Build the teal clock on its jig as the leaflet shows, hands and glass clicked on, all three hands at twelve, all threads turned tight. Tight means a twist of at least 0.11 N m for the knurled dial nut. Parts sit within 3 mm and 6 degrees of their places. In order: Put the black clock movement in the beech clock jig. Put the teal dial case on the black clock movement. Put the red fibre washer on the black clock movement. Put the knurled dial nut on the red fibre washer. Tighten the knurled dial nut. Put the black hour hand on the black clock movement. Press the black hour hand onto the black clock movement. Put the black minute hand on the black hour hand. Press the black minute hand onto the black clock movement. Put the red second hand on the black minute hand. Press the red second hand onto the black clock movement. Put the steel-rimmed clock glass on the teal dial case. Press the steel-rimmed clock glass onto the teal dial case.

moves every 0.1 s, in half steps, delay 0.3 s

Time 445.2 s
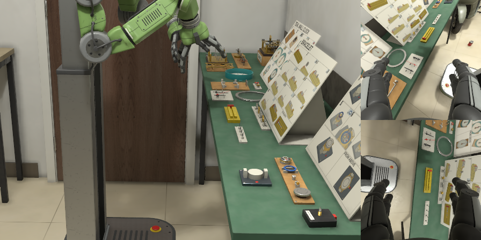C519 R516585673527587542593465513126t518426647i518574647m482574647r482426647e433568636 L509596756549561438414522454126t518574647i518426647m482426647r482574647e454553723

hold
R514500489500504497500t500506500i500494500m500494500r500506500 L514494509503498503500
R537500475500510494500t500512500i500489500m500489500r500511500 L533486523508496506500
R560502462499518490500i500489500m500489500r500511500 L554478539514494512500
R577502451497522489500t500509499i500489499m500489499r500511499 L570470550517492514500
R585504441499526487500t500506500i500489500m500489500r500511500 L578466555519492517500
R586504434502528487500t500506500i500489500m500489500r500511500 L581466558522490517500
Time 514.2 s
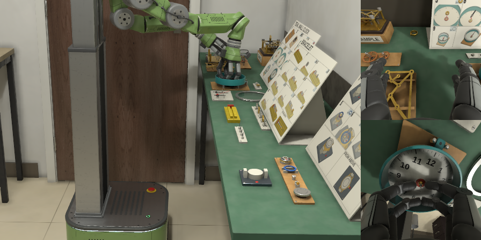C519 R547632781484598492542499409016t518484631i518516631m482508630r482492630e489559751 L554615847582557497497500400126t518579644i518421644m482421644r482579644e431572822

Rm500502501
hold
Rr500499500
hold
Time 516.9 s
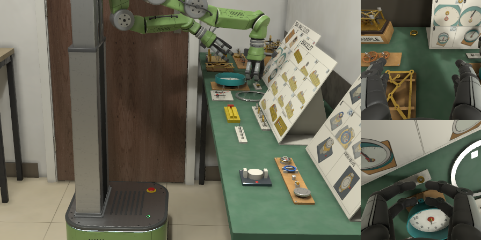C519 R577630780500600500463499407016t518484631i518516631m482516631r482484631e508549753 L554615847582557497497500400126t518579644i518421644m482421644r482579644e431574822

R497518497
R499508499
hold
hold
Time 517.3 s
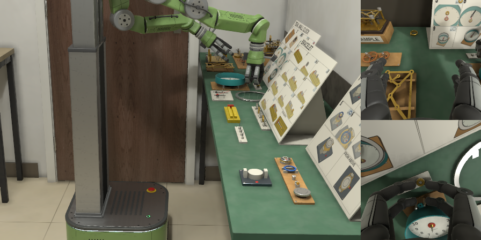C519 R577635780500600500463500407016t518484631i518516631m482516631r482484631e508549753 L554615847582557497497500400126t518579644i518421644m482421644r482579644e431574822

Rt500503500i500497500m500497500r500503500
Rt500506500i500495500m500495500r500505500
Ri500495500m500495500
Rt500499500i500499500m500495500r500505500
Rm500495500r500505500
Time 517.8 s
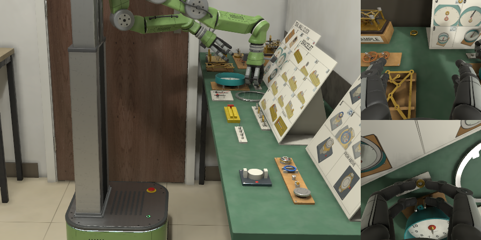C519 R577635780500600500463500407012t518486631i518514631m482514631r482486631e508550753 L554615847582557497497500400126t518579644i518421644m482421644r482579644e431574822

Rm500495500r500505500
R499500499m500495500r500505500
Rt500502499i500498499m500499499r500501499
Rt500504498i500494497m500497497r500503497
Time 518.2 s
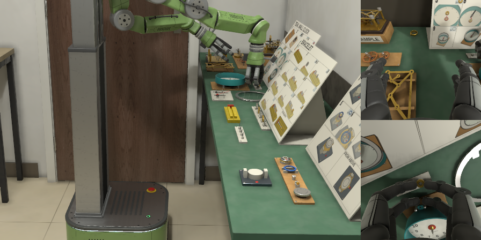C519 R577635780500600500463500407012t518485631i518513631m482508631r482492631e508550753 L554615847582557497497500400126t518579644i518421644m482421644r482579644e431574822

Rm500496497r500504497
Rt500505498i500493497m500495497
Rm500496498
hold
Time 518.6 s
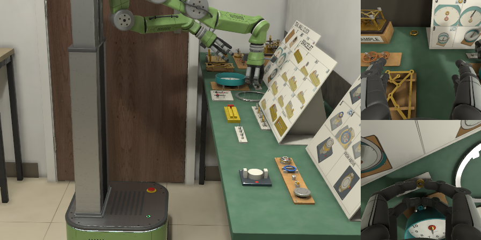C519 R578635780500600500463500407011t518486631i518513631m482506630r482493629e508549753 L554615847582557497497500400126t518579644i518421644m482421644r482579644e431574822

hold
R496474498500498500500
R490450498500492500500
R477444500500480500500
R463456499501466501500
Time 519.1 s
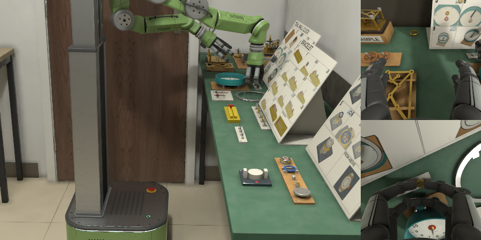C519 R577632780500600500464500407011t518486631i518513631m482506630r482494630e508550753 L554615847582557497497500400126t518579644i518421644m482421644r482579644e431574822

R452470499501452501500
R445480500500444500500
R439490500499440501500e448534489 Le501498501
R436496500499436501500
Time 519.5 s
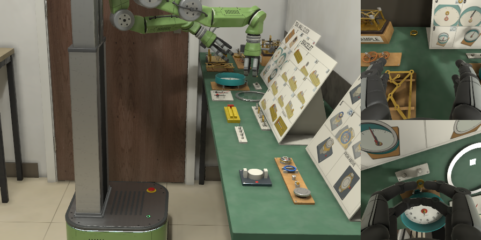C519 R571624780500600501485501401011t518486631i518513631m482506630r482494630e500552751 L554615847582557497497500400126t518579644i518421644m482421644r482579644e431574822

R436500500499436501500
R439502500500440500500
R445504500501448501500
R453508500500456503500
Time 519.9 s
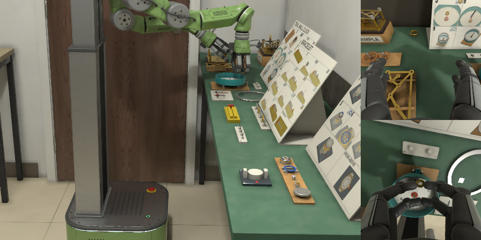C519 R557623780501600500535500406011t518486631i518513631m482506630r482494630e488559748 L554615847582557497497500400126t518579644i518421644m482421644r482579644e431573822

R469514499499470501500
R483520500500482500500
R493514498
hold
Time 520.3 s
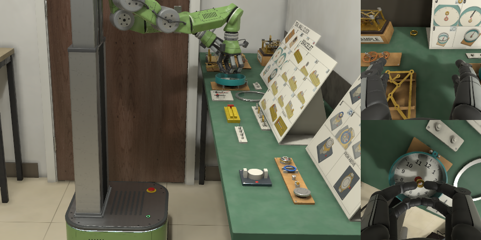C519 R549625780500600500559500419011t518486631i518513631m482506630r482494630e480563746 L554615847582557497497500400126t518579644i518421644m482421644r482579644e431573822

R499500499
hold
R497498500
hold
hold
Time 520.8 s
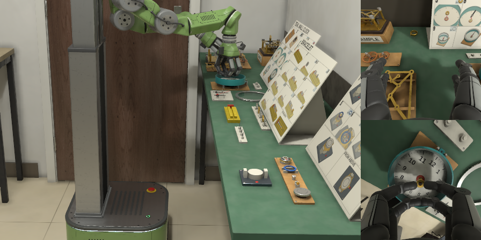C519 R548627780500600500561500421011t518486631i518513631m482506630r482494630e479564745 L554615847582557497497500400126t518579644i518421644m482421644r482579644e431573822

hold
R499502499
R500506500
R500510500499500501500
R499510499
R499510499
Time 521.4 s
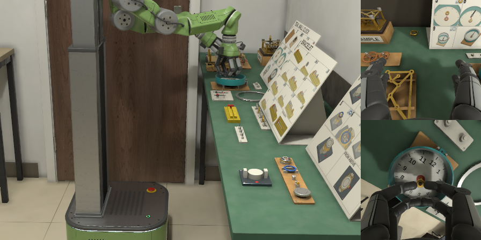C519 R548627780500600500561500421011t518486631i518513631m482506630r482494630e479564745 L554615847582557497497500400126t518579644i518421644m482421644r482579644e431573822

R499510499
R497510500
R497510500
R499508499
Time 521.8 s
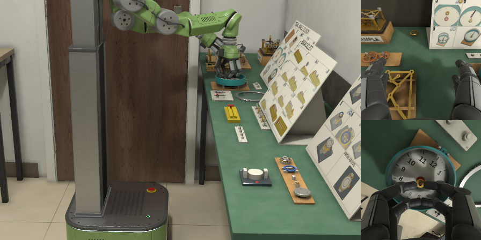C519 R548629780499600500562500421011t518486631i518513631m482506630r482494630e480564746 L554615847582557497497500400126t518579644i518421644m482421644r482579644e431573822

hold
Ri500493497m500496498r500504498
R499498499
hold
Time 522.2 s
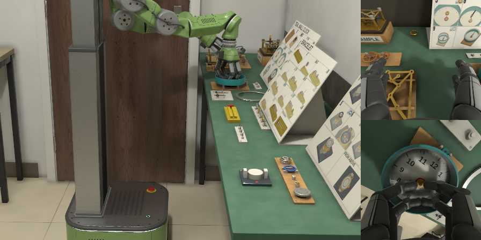C519 R548631780500600500561500421010t518487631i518513631m482506630r482494630e480565746 L554615847582557497497500400126t518579644i518421644m482421644r482579644e431573822

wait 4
Rt500503499i500496498m500498499r500502499
Rt500501500i500499500m500499500r500501500
Rt500499500i500501500m500501500r500499500
Rt500498500i500502500m500502500r500498500
Rt500497500i500503500m500502500r500497500
Ri500503500m500507500r500493500
Rt500500499
Ri500500499
Rm500503501
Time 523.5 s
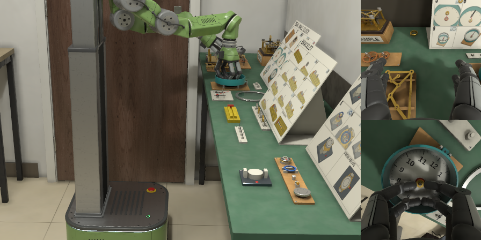C519 R548631780499600500561500421014t518484631i518514631m482508630r482491630e480565746 L554615847582557497497500400126t518579644i518421644m482421644r482579644e431573822

Rr500499501
R499498499494490506500
R502494496483468519500
R504492496477446522500
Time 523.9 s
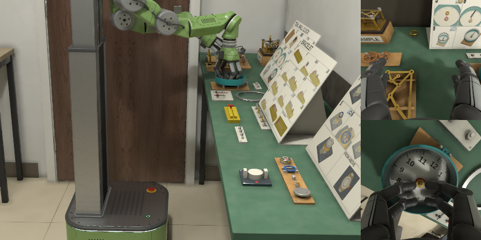C519 R548631780499600499562500421014t518485630i518515630m482514631r482485630e480565746 L554615847582557497497500400126t518579644i518421644m482421644r482579644e431573822

R509494495484428512500
R507498493496412504500
R510498493500400500500
R511498495501394499500
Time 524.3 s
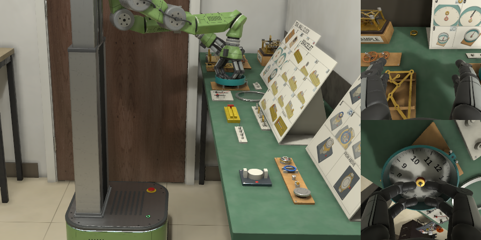C519 R549630779491598485585500447014t518485630i518515630m482515631r482485631e488560751 L554615847582557497497500400126t518579644i518421644m482421644r482579644e431573822

R513498499501394499500
R513498502500392500500
R514500506500392500500
R511500509500392500500
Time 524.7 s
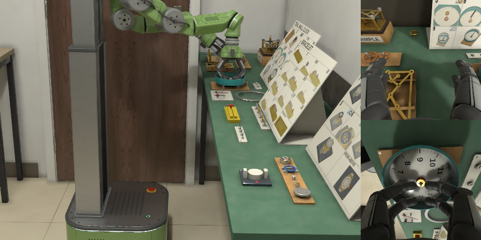C519 R552630779503599484598500519014t518485630i518515630m482515631r482485631e484564750 L554615847582557497497500400126t518579644i518421644m482421644r482579644e431573822

R510498510501392499500
R504498510501392499500
R503498511501392499500
R500498514500392500500e492518489 Le500498500
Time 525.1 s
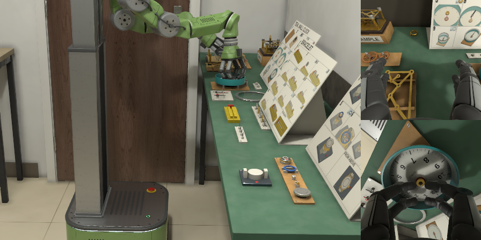C519 R556630781514599491556500583014t518485630i518515630m482515631r482485631e480568748 L554615847582557497497500400126t518579644i518421644m482421644r482579644e431573822

R498500516500392500500
R495500515500392500500
R493498513501392499500
R490498510501394499500
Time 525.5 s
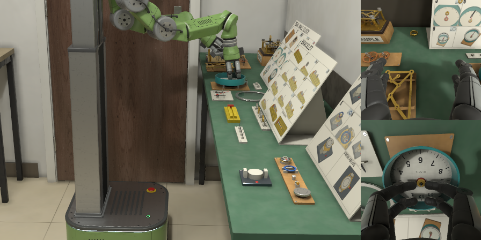C519 R556630784516599504481500598014t518485630i518515630m482515631r482485631e478571746 L554615847582557497497500400126t518579644i518421644m482421644r482579644e431573822

R487498510501396499500
R487500507500406500500
R489502503500424500500
R491502503500448500500
